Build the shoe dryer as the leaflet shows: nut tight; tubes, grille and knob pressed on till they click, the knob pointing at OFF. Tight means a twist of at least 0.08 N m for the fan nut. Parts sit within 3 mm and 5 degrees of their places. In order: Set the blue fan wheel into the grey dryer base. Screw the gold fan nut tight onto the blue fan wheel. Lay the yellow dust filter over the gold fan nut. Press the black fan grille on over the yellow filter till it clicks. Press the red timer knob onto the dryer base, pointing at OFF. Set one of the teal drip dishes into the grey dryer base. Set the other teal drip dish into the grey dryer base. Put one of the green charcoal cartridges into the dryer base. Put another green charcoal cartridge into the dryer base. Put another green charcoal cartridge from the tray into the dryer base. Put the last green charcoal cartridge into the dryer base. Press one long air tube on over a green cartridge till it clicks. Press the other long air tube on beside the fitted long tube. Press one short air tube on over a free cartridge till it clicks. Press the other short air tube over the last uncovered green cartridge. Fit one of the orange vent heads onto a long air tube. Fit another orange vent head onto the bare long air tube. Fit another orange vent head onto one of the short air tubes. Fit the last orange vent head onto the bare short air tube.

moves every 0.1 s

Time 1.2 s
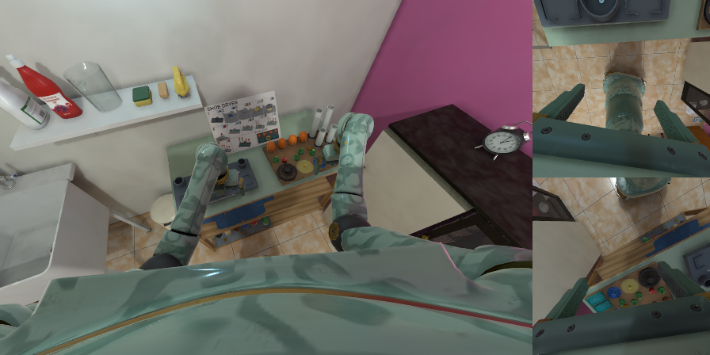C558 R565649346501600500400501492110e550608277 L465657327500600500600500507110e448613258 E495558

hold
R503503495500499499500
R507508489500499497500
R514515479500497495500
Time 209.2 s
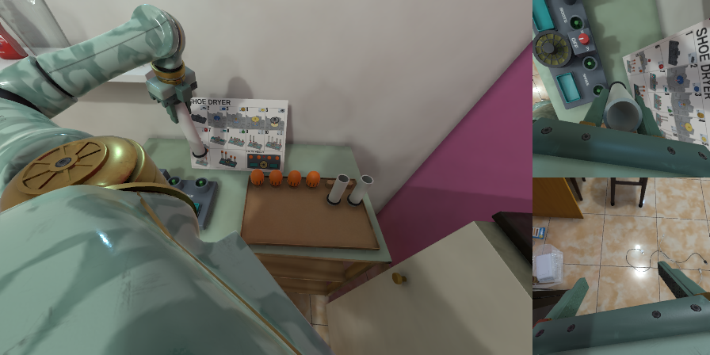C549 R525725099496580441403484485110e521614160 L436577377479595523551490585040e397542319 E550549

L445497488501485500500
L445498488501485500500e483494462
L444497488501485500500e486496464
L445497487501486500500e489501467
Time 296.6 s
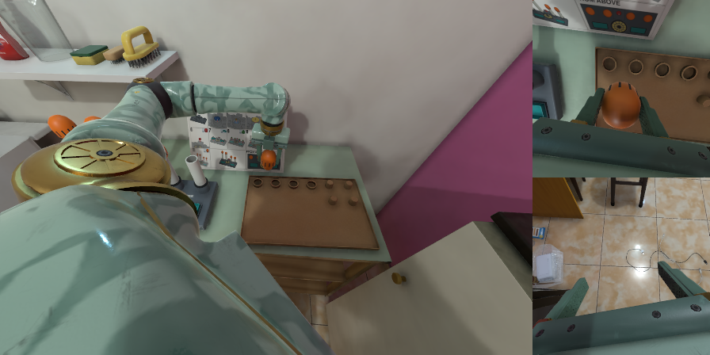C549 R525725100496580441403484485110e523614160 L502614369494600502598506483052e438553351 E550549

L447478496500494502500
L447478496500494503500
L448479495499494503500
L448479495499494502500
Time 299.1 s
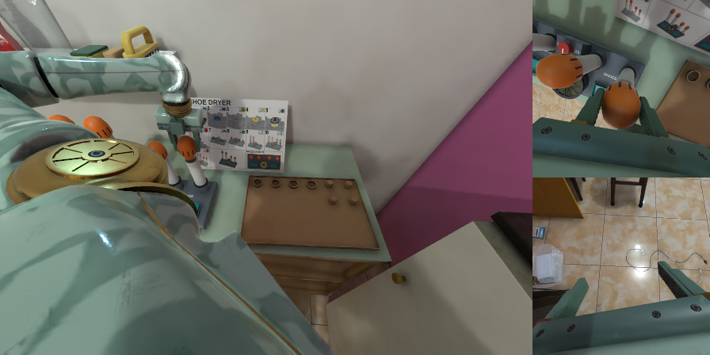C549 R525725100496580441403484485110e522614160 L441598364487599500599513506052e396531316 E550549

L500505500
L501504500
L503503500
L504501500
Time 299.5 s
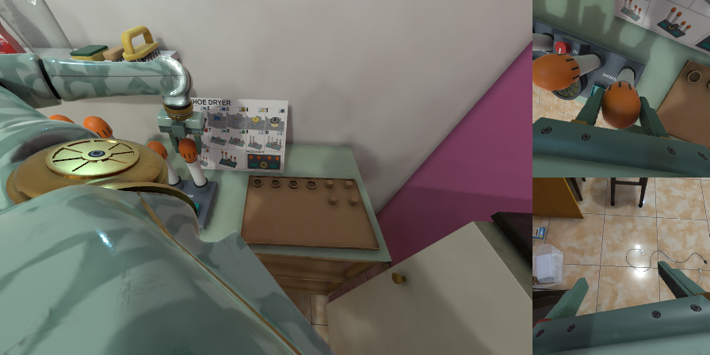C549 R525725100496580441403484485110e522614160 L442600364487599501599513506052e396531317 E550549

L503500500500500498500
L502500500500500495500
L501501500500500493500
L500502500501500492500
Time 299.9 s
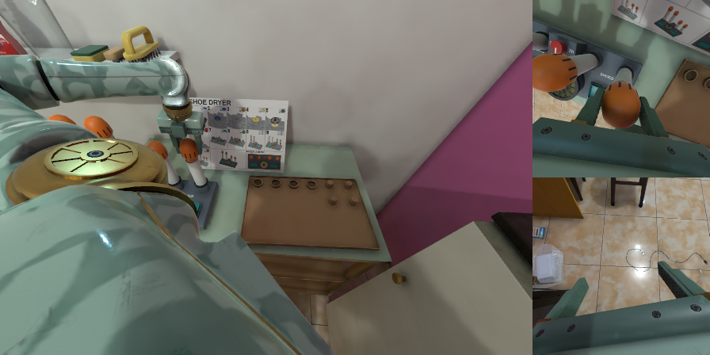C549 R526725100496580441403484485110e523614161 L442600364491600500599509506052e396532315 E550549

L499503500501500492500
L499503500501500493500
L499504500500500496500e496507494
L500504500
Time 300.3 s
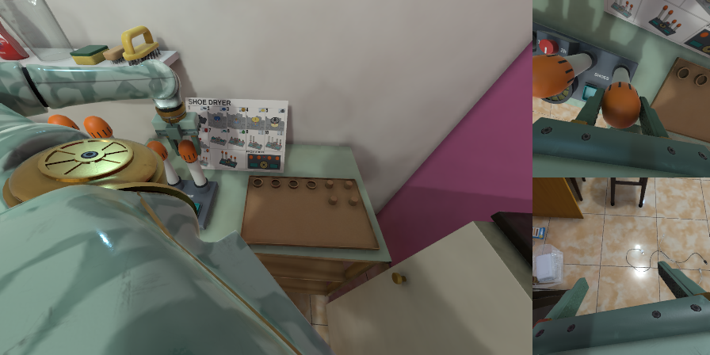C549 R525725100496580441403484485110e523614160 L441602364500600501600500506052e393534311 E550549

L500504500
L500504500
L500504500
L500504500
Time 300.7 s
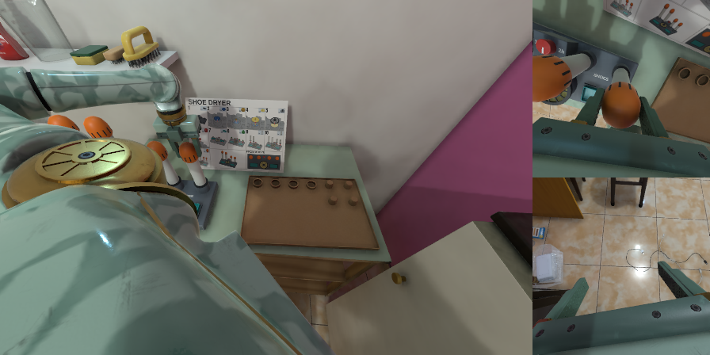C549 R526725100496580441403484485110e523614160 L441604364500600501600500506052e393535312 E550549

L500505500
L500505500
hold
L500500500
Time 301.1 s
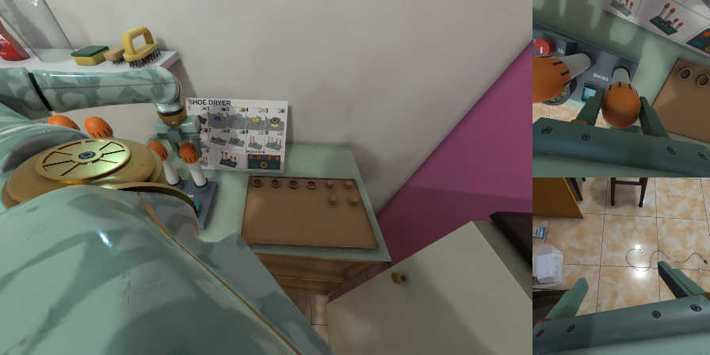C549 R525725100496580441403484485110e523615161 L441604364500600501600499506052e393535312 E550549

hold
hold
hold
hold
hold
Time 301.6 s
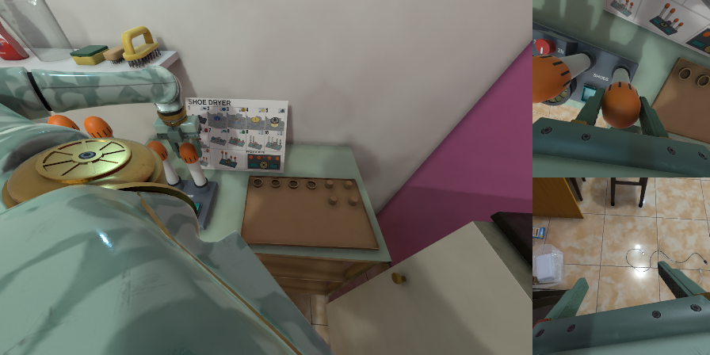C549 R525725100496580441403484485110e523614160 L441604364500600501600500506052e393534312 E550549

L500500500500500500516
hold
hold
hold
L500496500
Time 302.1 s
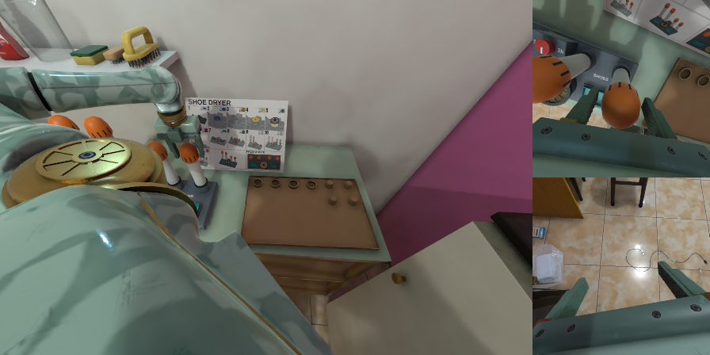C549 R525725100496580441403484485110e523614160 L441604364500600501600500506068e393534312 E550549

L500489500
L500480499
L500470500
L504465500e501492499
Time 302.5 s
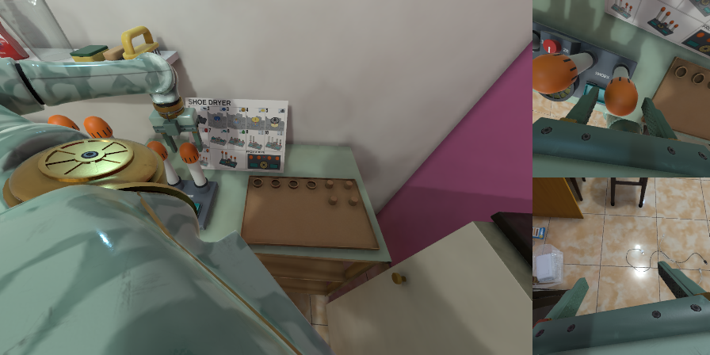C549 R525725100496580441403484485110e523614160 L441596364500600501600500506068e393532310 E550549

L510464502e504494506
L522472503
L536485505
L547498506
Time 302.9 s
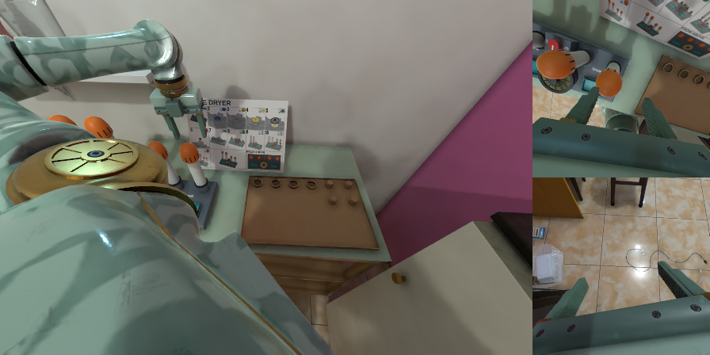C549 R526725100496580441403484485110e523615161 L450585365500600501600500506068e396530316 E550549

L551503507
L549503507
L546503506
L539502504
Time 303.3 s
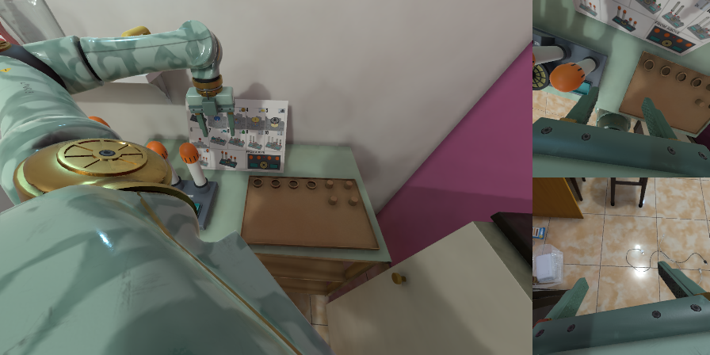C549 R525725100496580441403484485110e523614160 L470586368500600501600500506068e407534332 E550549

L528502503
L516501502
L507500501
hold
